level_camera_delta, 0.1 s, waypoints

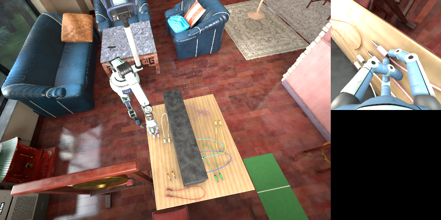R -222 1235 491, 9 80 -59, -12 60 79, 23, tips 0 28 102, 13 8 147, -13 8 147. Base. Camera 1254, -8 86 51, 100 9 0

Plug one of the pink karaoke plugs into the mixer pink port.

R500499500500501500497t500500499i496498499m504498499 B500500500
